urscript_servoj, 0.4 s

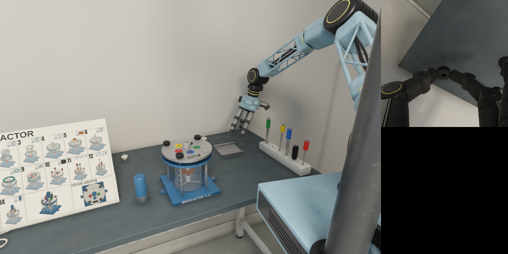R joints 29 54 39 84 -28 47 -124, 857 -19 59, 11 18 -98, -74 67 4, 18, tips 0 -24 175, 30 99 175, 0 18 177, -30 102 173. Torso joints 452. Base. Camera -278 473 535, 92 -15 -37, -18 -98 -4
servoj([0.5141, 0.9382, 0.6879, 1.4711, -0.4835, 0.8123, -2.1685])
rq_move(224)
set_thumb([0.000, -0.024, 0.175])
set_index([0.030, 0.099, 0.175])
set_middle([0.000, 0.018, 0.177])
set_ring([-0.030, 0.102, 0.173])
set_torso([0.452])
set_base([0.000, 0.000, 0.0000])

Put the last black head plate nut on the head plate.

servoj([0.5979, 0.7285, 0.7543, 1.7478, -0.4277, 0.7507, -2.1150])
rq_move(249)
set_thumb([0.000, -0.005, 0.168])
set_index([0.030, 0.094, 0.176])
set_middle([0.000, -0.008, 0.166])
set_ring([-0.030, 0.100, 0.174])
set_base([0.000, 0.000, 0.0002])
